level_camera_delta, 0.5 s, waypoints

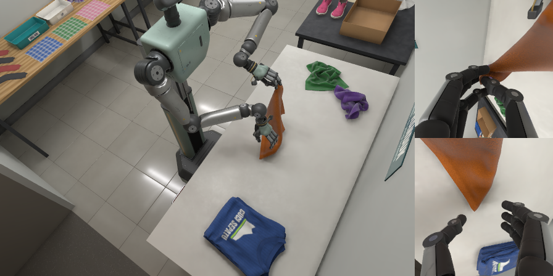R 144 1331 781, 15 96 -23, 82 -25 -51, 66, tips 0 -43 145, 23 41 146, 0 41 147, -23 40 146. L 216 1099 993, 78 52 -35, -46 85 26, 1, tips 0 4 143, 23 1 142, 0 -15 149, -23 8 141. Base. Camera 2266, -12 84 53, 99 14 0

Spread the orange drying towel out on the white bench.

R507507488500502502499t500501500i500500500m500500500r500500500 L500500500500500500499t500481488i500502499m500522491r500500499 B500500500
